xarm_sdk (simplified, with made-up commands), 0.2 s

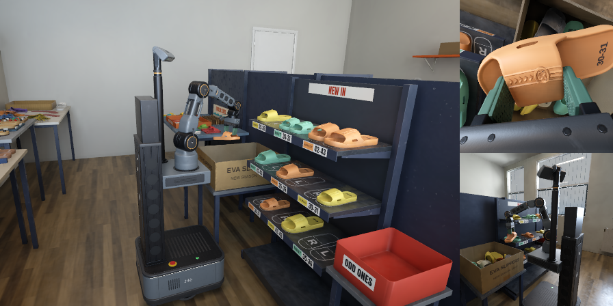R 419 167 948, -15 -1 -99, -47 88 6, 62. Base. Camera -403 -1671 1375, 39 88 -27, 92 -40 3
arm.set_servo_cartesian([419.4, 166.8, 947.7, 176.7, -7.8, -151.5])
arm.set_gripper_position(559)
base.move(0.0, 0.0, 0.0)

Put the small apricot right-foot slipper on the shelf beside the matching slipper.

arm.set_servo_cartesian([402.4, 107.7, 945.6, 179.2, -9.0, -164.1])
arm.set_gripper_position(471)
